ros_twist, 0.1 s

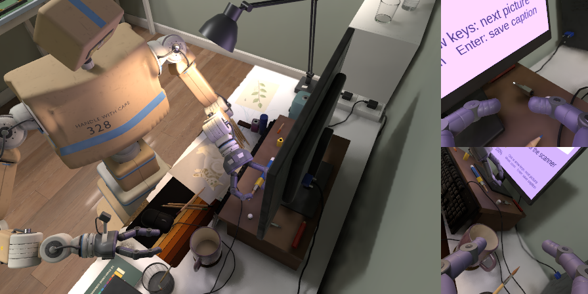R 510 -133 226, 53 82 -21, 73 -32 60, 70, tips 0 -44 146, 0 43 146. L 587 179 207, 91 -10 -39, -22 -93 -28, 30, tips 0 24 130, 0 -23 130. Base. Camera 863 -178 1020, -47 38 -79, 65 76 -3

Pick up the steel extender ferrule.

right_twist: {linear: {x: 0.000, y: 0.000, z: 0.000}, angular: {x: 0.00, y: 0.00, z: 0.00}}
right_gripper: {position: 0.070}
right_thumb: {thumb_x: 0.000, thumb_y: 0.000, thumb_z: 0.000}
right_index: {index_x: 0.000, index_y: 0.000, index_z: 0.000}
left_twist: {linear: {x: 0.058, y: -0.084, z: -0.066}, angular: {x: -0.42, y: 0.42, z: 0.81}}
left_gripper: {position: 0.031}
left_thumb: {thumb_x: 0.000, thumb_y: 0.000, thumb_z: 0.000}
left_index: {index_x: 0.000, index_y: 0.000, index_z: 0.000}
cmd_vel: {linear: {x: 0.000, y: 0.000}, angular: {z: 0.00}}
